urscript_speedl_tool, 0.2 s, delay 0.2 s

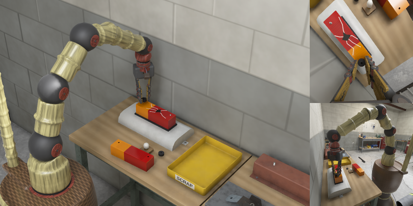R -54 1321 1932, 0 100 -1, -97 0 -25, 25. Camera 1460, 0 57 82, 100 0 0

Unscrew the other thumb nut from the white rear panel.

speedl(in_tool([0.002, 0.005, -0.005, 0.02, -0.01, -2.24]), a=5)
rq_move(255)
